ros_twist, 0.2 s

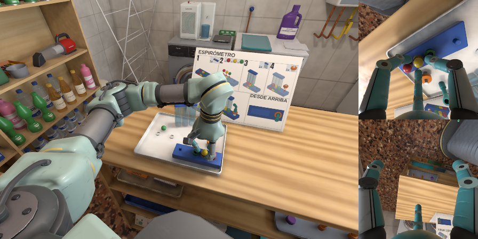R 390 -461 248, 0 0 -100, 0 100 0, 142, tips 0 -82 147, 71 41 147, -71 41 147. L 456 172 52, 0 0 -100, -27 96 0, 32, tips 0 24 146, 21 -12 146, -21 -12 147. Base. Head 33 41. Camera 96 44 513, 64 41 -65, 54 -84 0

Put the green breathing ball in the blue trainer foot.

right_twist: {linear: {x: 0.000, y: 0.000, z: 0.000}, angular: {x: 0.00, y: 0.00, z: 0.00}}
right_gripper: {position: 0.142}
right_thumb: {thumb_x: 0.000, thumb_y: 0.000, thumb_z: 0.000}
right_index: {index_x: 0.000, index_y: 0.000, index_z: 0.000}
right_middle: {middle_x: 0.000, middle_y: 0.000, middle_z: 0.000}
left_twist: {linear: {x: -0.006, y: 0.020, z: 0.112}, angular: {x: 0.01, y: 0.01, z: 0.04}}
left_gripper: {position: 0.033}
left_thumb: {thumb_x: 0.000, thumb_y: 0.000, thumb_z: 0.000}
left_index: {index_x: 0.000, index_y: 0.000, index_z: 0.000}
left_middle: {middle_x: 0.000, middle_y: 0.000, middle_z: 0.000}
cmd_vel: {linear: {x: 0.000, y: 0.000}, angular: {z: 0.00}}
head: {pan: 0.00, tilt: 0.00}
